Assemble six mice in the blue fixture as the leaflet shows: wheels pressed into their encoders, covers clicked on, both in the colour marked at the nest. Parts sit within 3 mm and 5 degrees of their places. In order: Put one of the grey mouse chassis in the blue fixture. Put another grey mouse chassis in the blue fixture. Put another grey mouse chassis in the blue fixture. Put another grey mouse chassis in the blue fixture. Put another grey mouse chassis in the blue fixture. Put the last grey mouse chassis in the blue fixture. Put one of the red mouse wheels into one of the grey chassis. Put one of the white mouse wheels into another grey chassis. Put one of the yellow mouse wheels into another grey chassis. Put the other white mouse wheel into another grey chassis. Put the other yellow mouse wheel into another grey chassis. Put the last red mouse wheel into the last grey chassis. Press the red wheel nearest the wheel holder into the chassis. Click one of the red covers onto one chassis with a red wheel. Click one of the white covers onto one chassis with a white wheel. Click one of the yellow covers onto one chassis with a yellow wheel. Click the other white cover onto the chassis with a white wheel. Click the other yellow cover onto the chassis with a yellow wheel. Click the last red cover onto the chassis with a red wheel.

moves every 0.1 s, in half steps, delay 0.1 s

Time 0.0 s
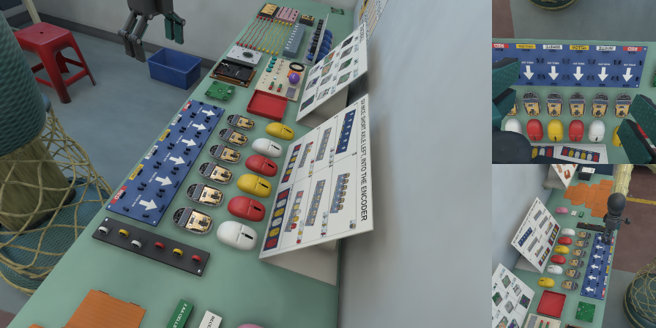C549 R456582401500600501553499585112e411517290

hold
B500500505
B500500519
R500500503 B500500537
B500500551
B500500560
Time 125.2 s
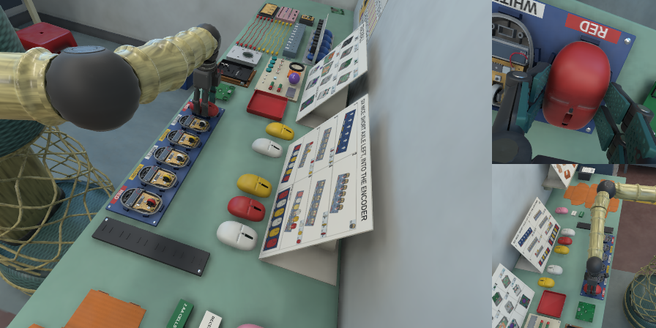C549 R480650442499600502527499596062e454563329

R500510503
R500518503
R501526501
R500528500
hold
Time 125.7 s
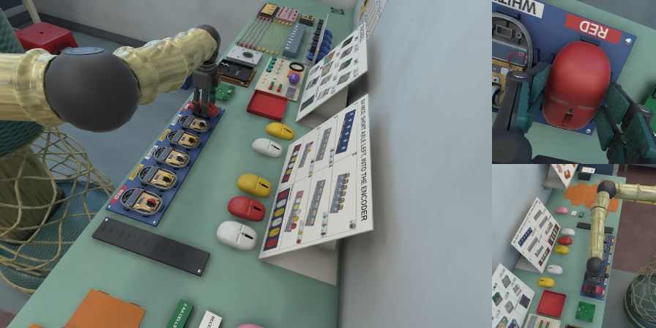C549 R480650442499600502527498596062e454563329

hold
R500514500
R500504500500500500512
R500502500
hold
hold
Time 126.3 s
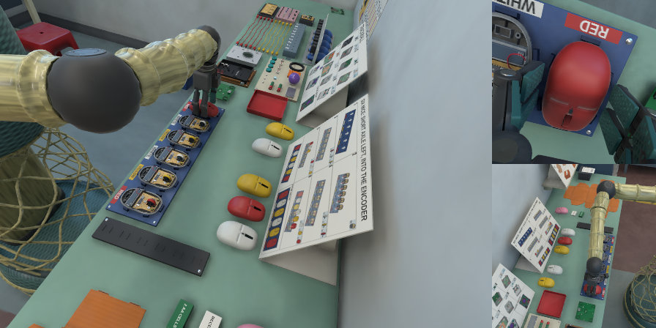C549 R480651442499600502527498596074e454564328

hold
hold
R500482500
R504466499
R527460482499500499500
R553466462
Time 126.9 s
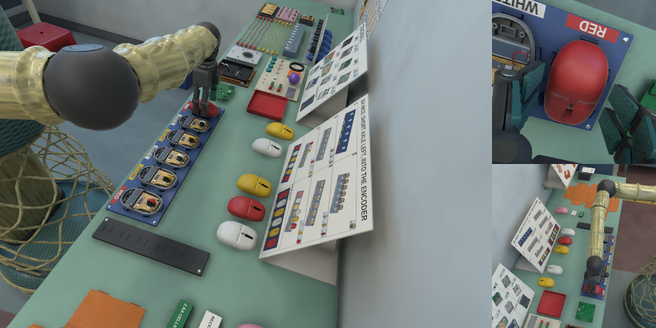C549 R481647442499600502527498596074e454561328

R575478448
R585492441
R591500438499498499500
R591500438
R591500438
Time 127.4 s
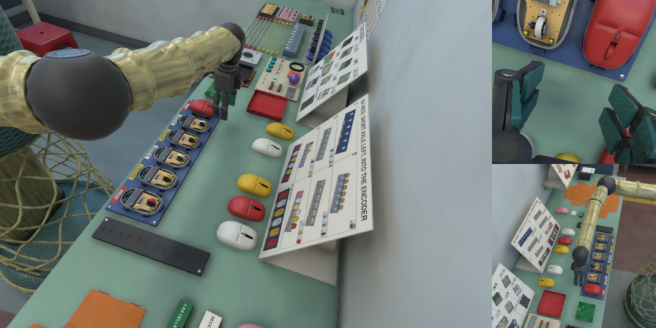C549 R501642429500600501526499596074e453561321

R591500435
R589500437499500496500
R589500440
R584504445
R572512451
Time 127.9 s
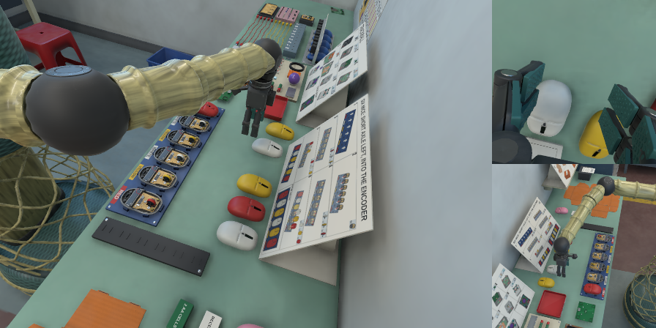C549 R525642412501600501526499597074e453564318

R553522465
R531524480
R513518493
hold
R500500500
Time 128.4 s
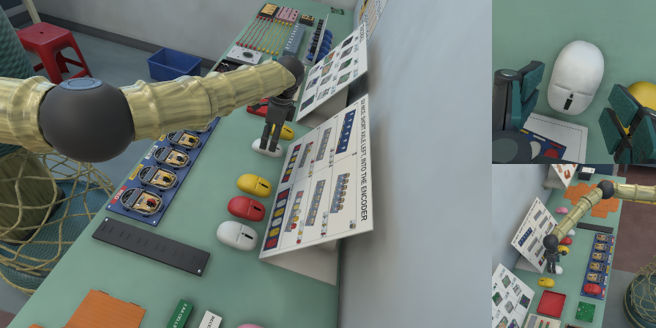C549 R538647403501600501526499597074e454570319

hold
R499502501
R499514501499504499500
R500526500499506499500
R500530500
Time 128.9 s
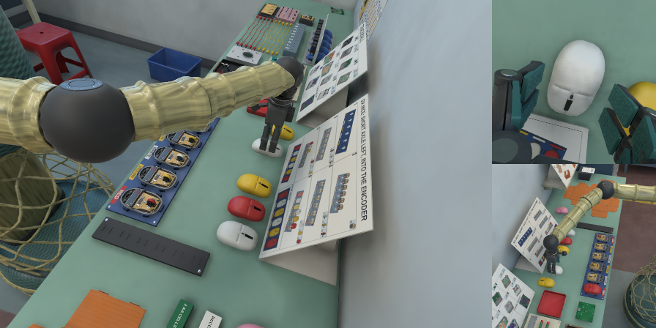C549 R538648403502600500527499596074e454570319

R500526500501502499500
R500518500
R500510500
R500504500
R500502500
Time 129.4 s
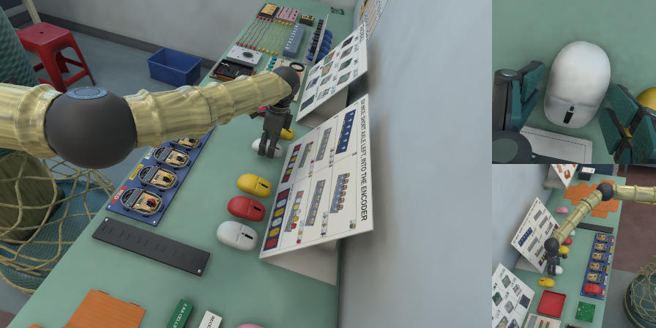C549 R538654403503600501529499596074e454573319

R500500500500500500486
hold
hold
hold
hold
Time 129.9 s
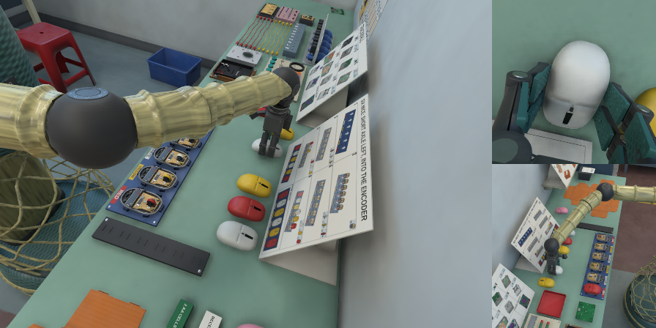C549 R538654403503600500529499596062e454573320

hold
R499488501
R496474501
R484456504
R467448510
R438456519
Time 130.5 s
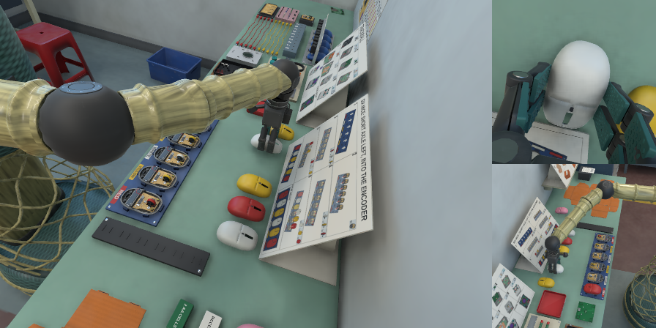C549 R536648404503600501529499596062e453570318

R411476526500500503500
R398488531
R395496533500498503500
R394500532500498503500
R392502533501500504500
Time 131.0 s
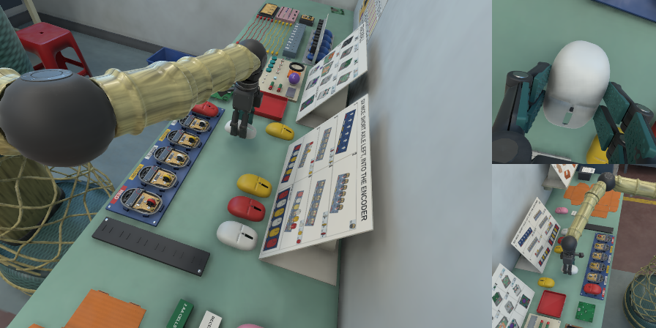C549 R511642411503600500528499596062e451561310

R392502533501500504500
R397500532
R401500531
R411504526500500506500
R431508521
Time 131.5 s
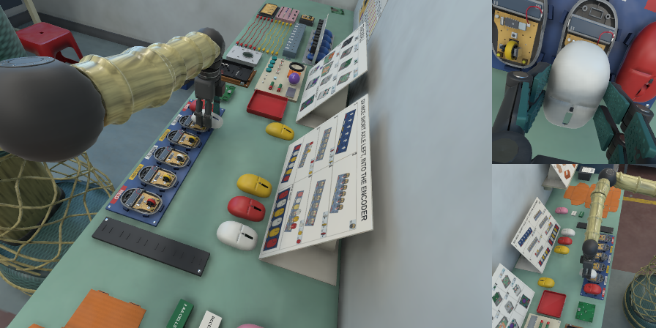C549 R483643420501600501528499596062e450556308

R453510515
R474508508e503510503
hold
hold
hold
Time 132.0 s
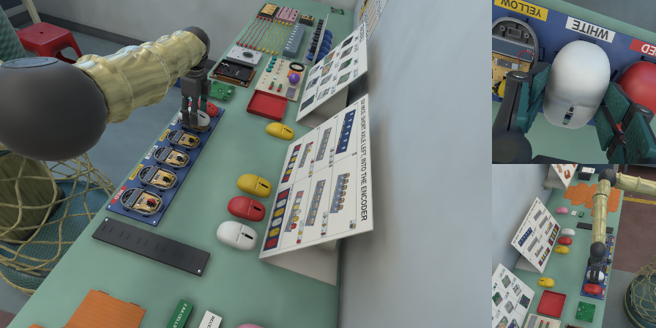C549 R474644422499600501528499596062e450557309

R501510501503498500490
R501522501
R501524499501500499500
R500518500
R499514501
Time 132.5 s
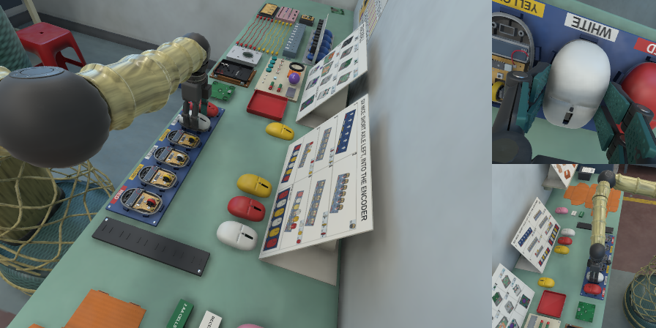C549 R475648422500600502528498596062e450559308

R500510500
R501508501
R501510504
R501518504
R500526503
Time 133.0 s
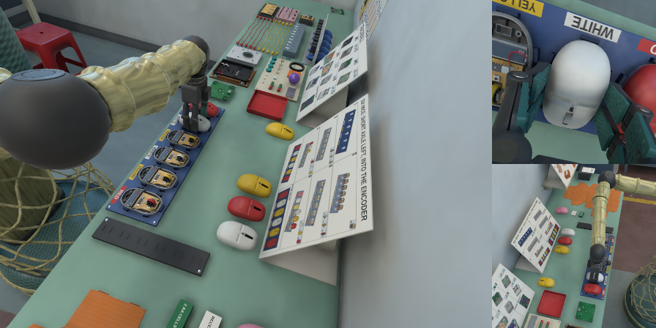C549 R475650422500600502528498596062e451560308

R500528503
hold
hold
R501514501
R501504501500500500512
R501502501
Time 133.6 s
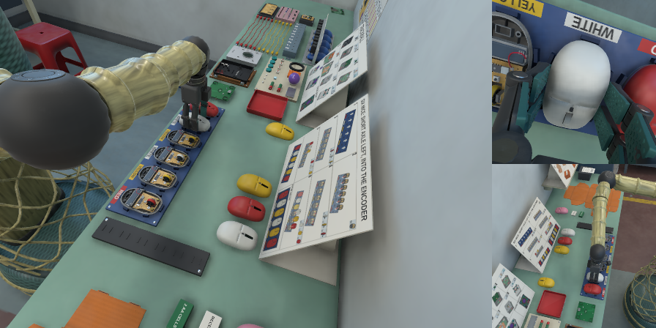C549 R475650422500600502528498596062e451560308

hold
hold
hold
hold
R499482501
R504466501
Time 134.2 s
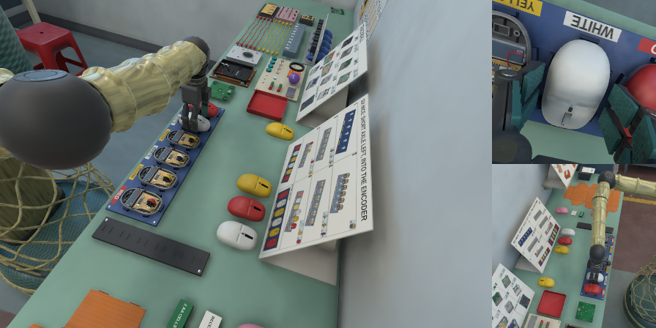C549 R475650422500600502528498596074e451560308

R530460502
R561466505500500500497
R586480508
R598492510499500499500
R603498510
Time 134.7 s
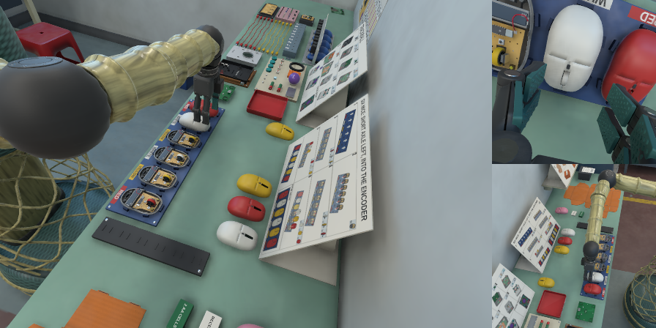C549 R486642423500600503528497596071e451558311

R605498509
R605500509499502496500
R605502509
R605500509
R605500509499500496500
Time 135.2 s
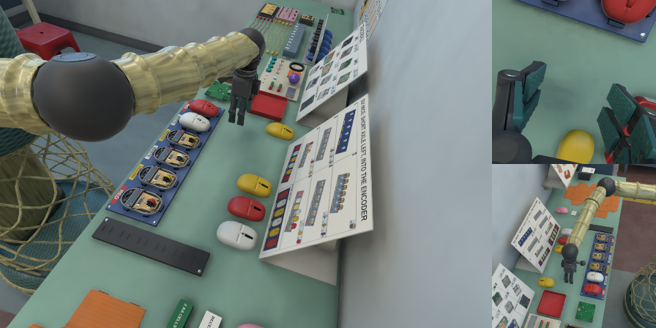C549 R515642426500600501528499596071e453563324

R603500505
R602502501
R595504491
R581510485
R555520488
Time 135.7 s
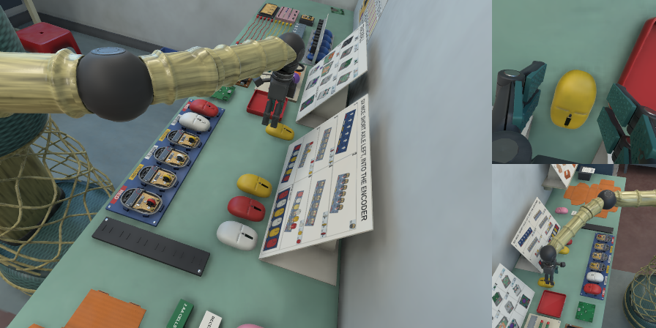C549 R542642426501600501528499596071e455571344

R531530492
R513524496
hold
hold
R500498500499500499500
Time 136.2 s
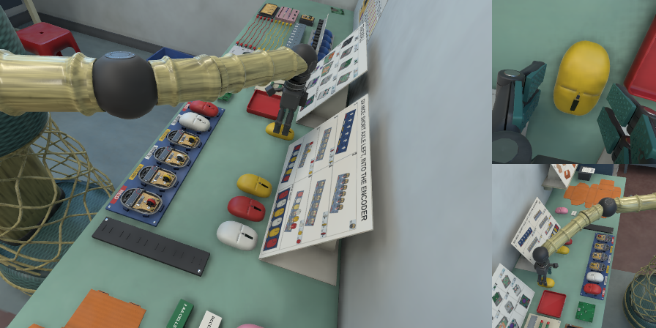C549 R550647424502600501528499596071e454576352

R500500500
hold
R500502506
R501508510500498500500
R501516510
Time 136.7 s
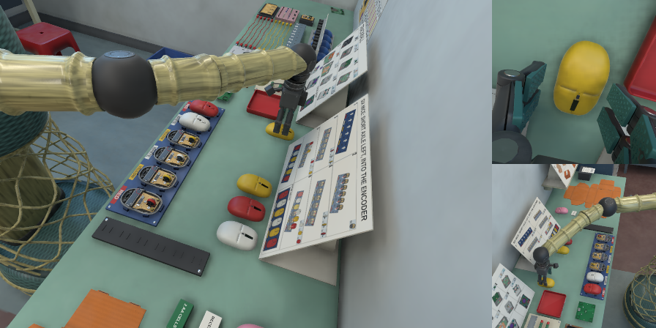C549 R550647424502600500528499596071e454576352

R500524503
R500526500
R500524500
R499518501
R499510501
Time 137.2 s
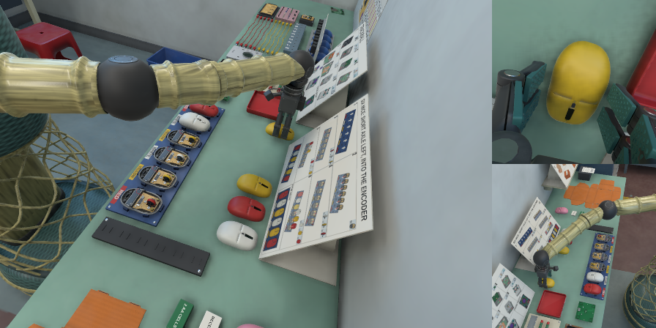C549 R551653425502600500528499596071e454580354

R499504499
hold
hold
R500500500500500500489
hold
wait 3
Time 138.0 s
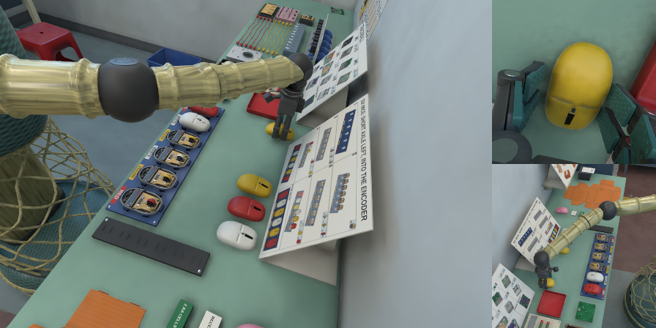C549 R551654425502600500528499596071e454581354

hold
hold
hold
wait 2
R499488501
R499474501
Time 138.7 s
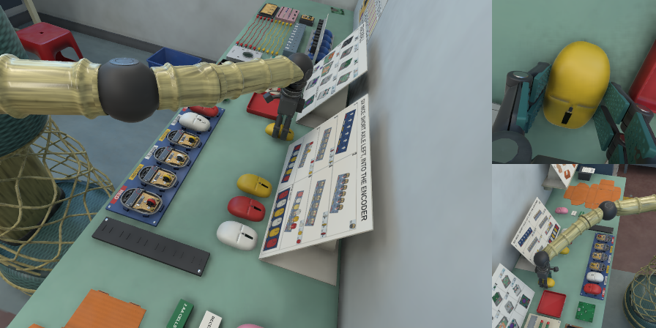C549 R551654425502600500528499596062e454580354

R491452503
R479440504
R446452508
R414476509
R398490497
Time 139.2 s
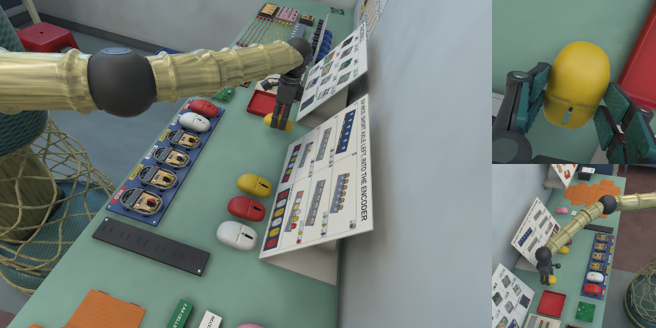C549 R545643427503600500528499596062e454572347

R395496480
R394500467501500504500
R396500463
R396500460
R398500460501500504500
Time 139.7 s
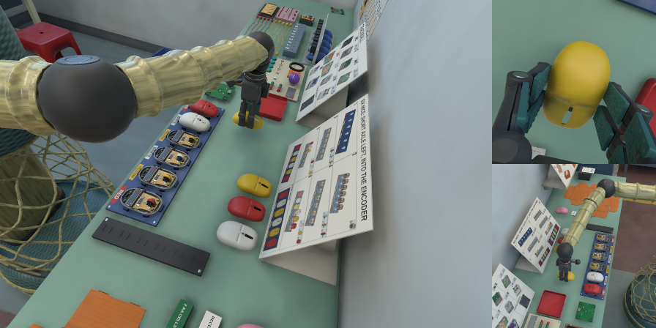C549 R517642421503600500528499596062e453563321

R398500460
R397502458500500506500
R396502460
R400500461
R405502464
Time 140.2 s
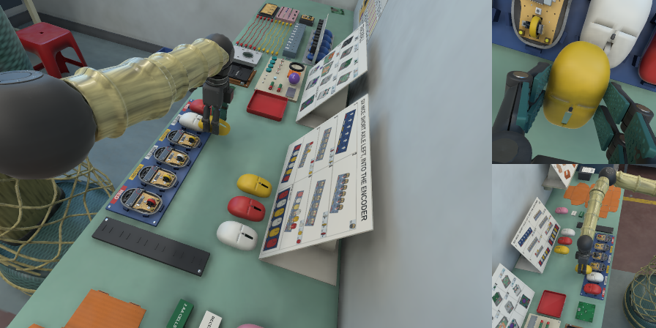C549 R489642410502600501528499596062e448557301

R417504467
R435510474500500506500
R455514483
R475510491
hold
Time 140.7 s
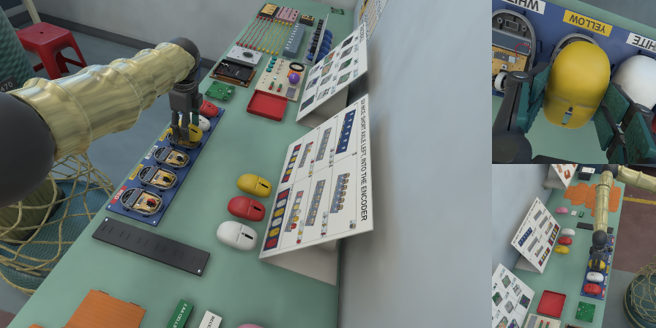C549 R469644402500600501528499596062e444555290

R500500500
hold
hold
hold
R500510500500496500490
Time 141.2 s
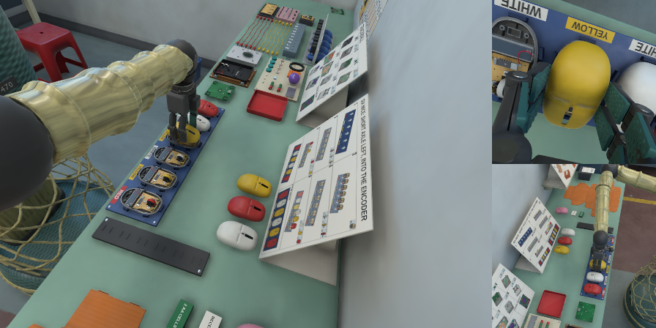C549 R468644402499600501528499596063e444555289

R501522501499494499500
R501524501
R500518500
R500514500
R499510501
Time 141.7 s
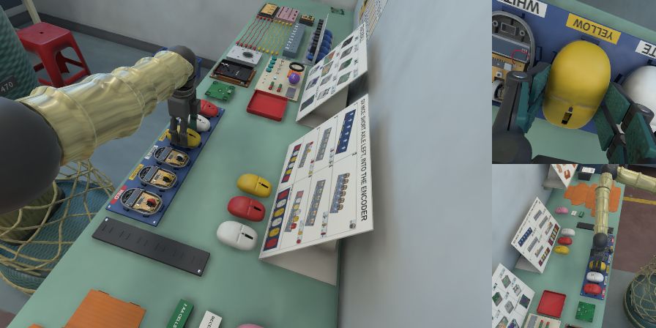C549 R469649402500600500525500597062e444557290

R500508503
R501510504
R500518503
R500526503
R499528501
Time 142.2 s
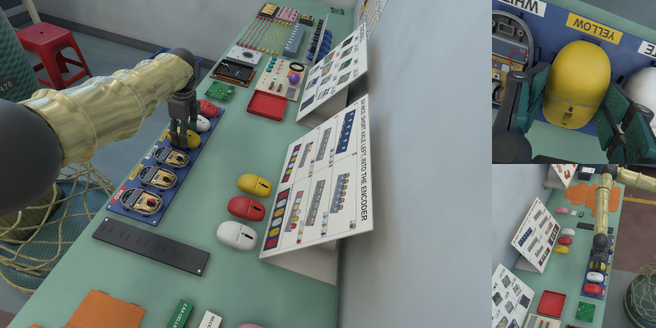C549 R469650402500600501525500597062e445557290

hold
hold
R500514503e503516503
R499504501500500500512
R499502501
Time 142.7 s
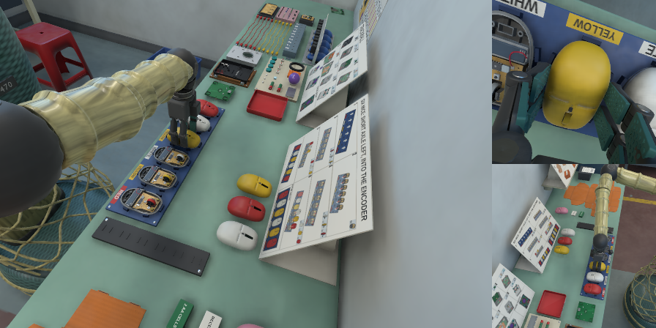C549 R469650402500600500525500597063e445558290

hold
hold
hold
hold
R500482500
R504464496
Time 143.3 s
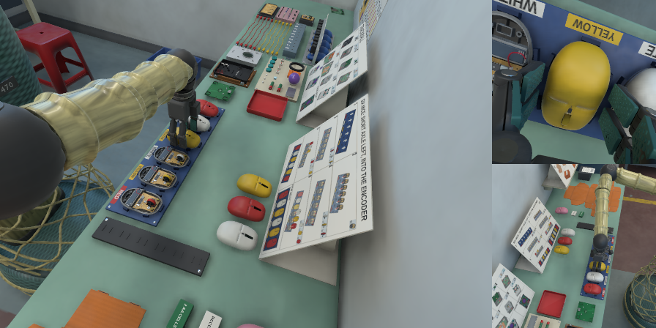C549 R469650402500600500525500597074e445559290

R517460472
R531468444
R546480421
R550492411
R553498408500502500500
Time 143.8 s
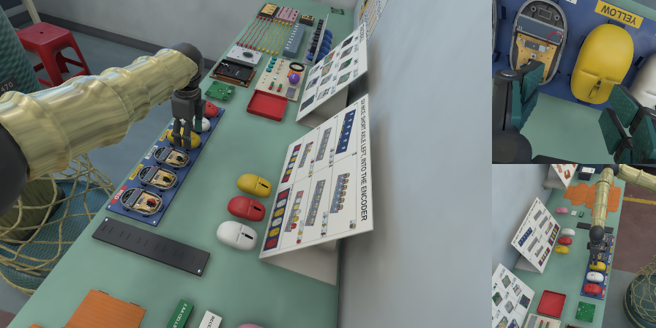C549 R475642391500600500525500597074e440554281

R554500407
R554500404499502499500
R553500406e469510449
R554500407e471512453
R553500408500500497500e471512456
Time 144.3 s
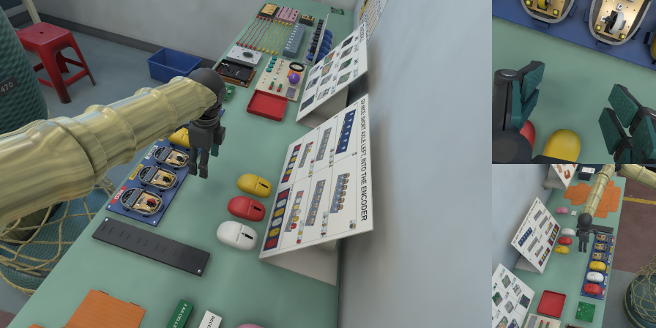C549 R489642366500600501527499596074e431556265

R554500407500502497500
R553498406
R554500407499502499500
R553502408
R549506415
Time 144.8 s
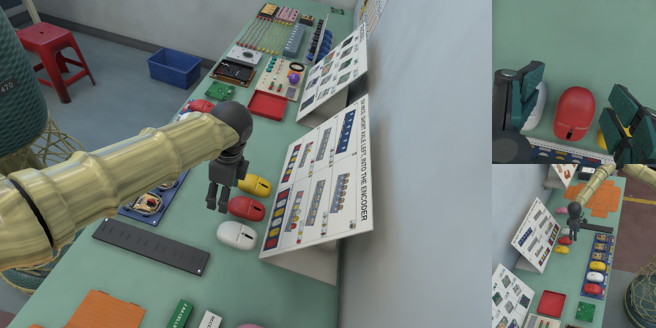C549 R504642340501600501528499596074e424559255

R543510424
R531520446
R517526469
R507520487497502497500
hold
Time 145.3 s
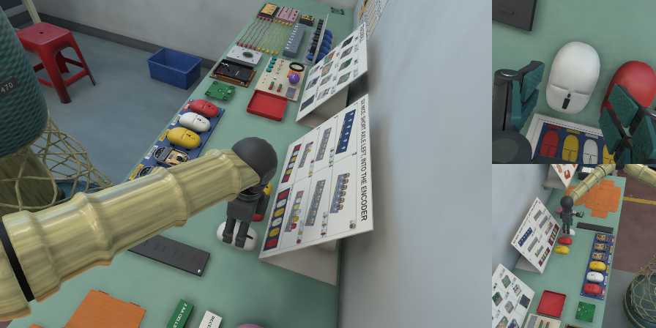C549 R514646323501600501528499596074e421562251

hold
hold
hold
hold
R500514500
R500528500
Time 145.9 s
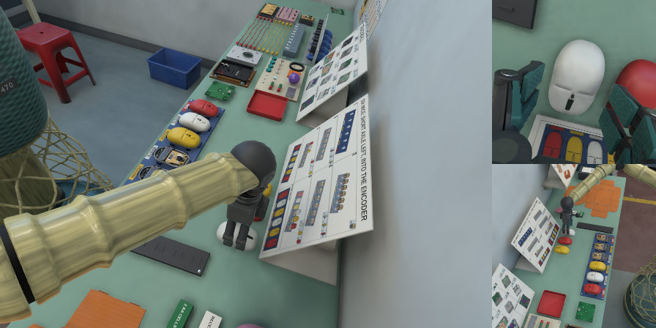C549 R514647323502600500529499596074e421562251

R500532500
R500526500501500499500
R499518501
R499512501
hold
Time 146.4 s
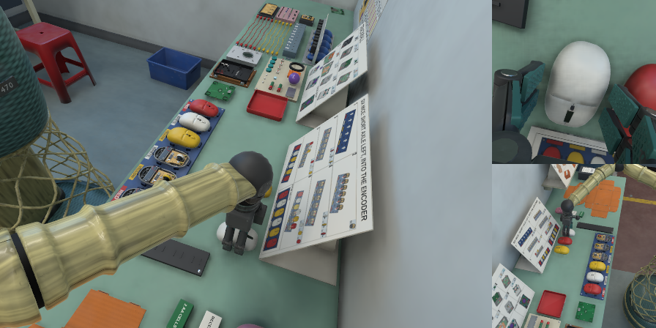C549 R514654323503600500529499596074e422565251

hold
R500498500500500500486
hold
hold
hold
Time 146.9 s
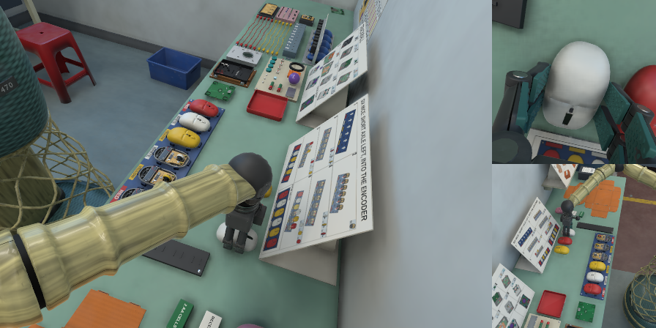C549 R514654323503600500529499596062e422566251

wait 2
R500488500
R497474503
R489456511e493482496
R476448527e494480497
R457458551
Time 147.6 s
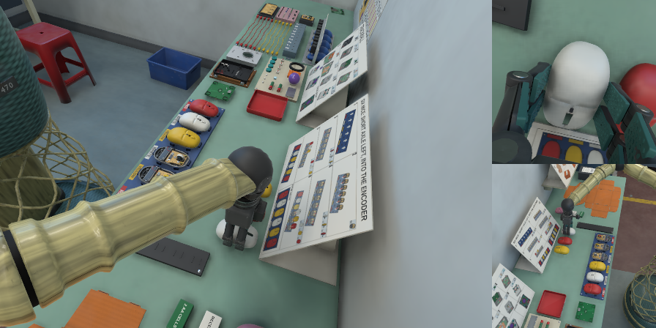C549 R513649323503600500529499596062e421563251

R439474572500500503500
R429490582
R427496586
R427500586
R427500586
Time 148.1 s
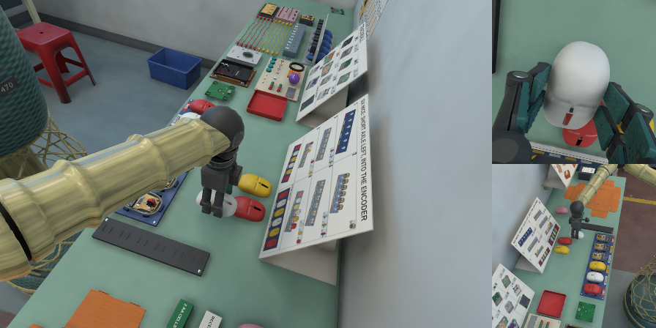C549 R498643342502600500529499596062e422558252

R426500584501500504500e518498521
R426500584
R429502584
R429500584
R432500582
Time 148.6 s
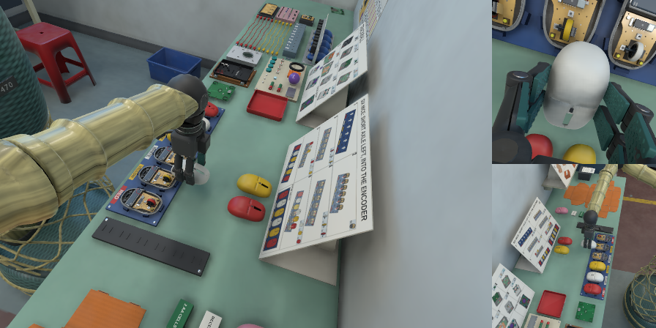C549 R478643364501600500529499596062e427555260

R439502572
R454506553503500503500e521508530
R467508538
R483508520
hold
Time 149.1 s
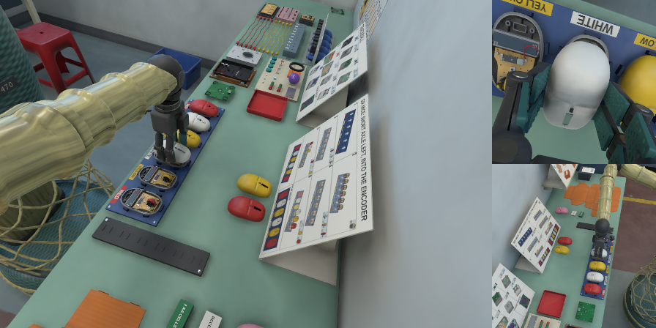C549 R463644381500600501529499596062e433554269

hold
hold
R500512500501500501490
R500522500503500500500
R500524500
